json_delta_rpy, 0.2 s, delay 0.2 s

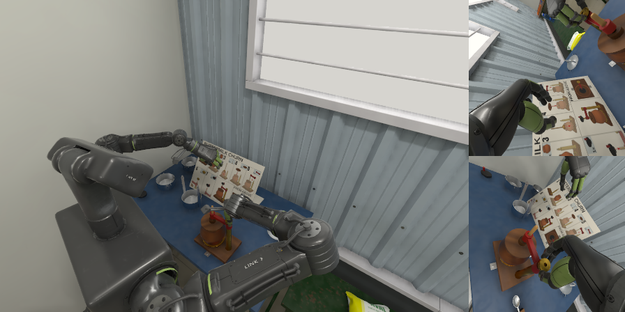R 406 14 217, 0 0 -100, 61 79 0, 22, tips 14 28 124, 24 65 125, 6 64 125, -10 43 56, -22 41 51. L 542 274 280, 50 5 -87, -33 94 -13, 32, tips 15 -23 124, 23 -70 125, 7 -70 126, -10 -40 66, -22 -39 60. Base. Camera 6 -424 961, 56 59 -58, 73 -68 2

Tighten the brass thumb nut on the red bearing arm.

{"right": {"position": {"x": 0.1, "y": 1.1, "z": 0.1}, "rotation": {"roll": 0.1, "pitch": 0.2, "yaw": -22.3}, "grip": 0.07}}
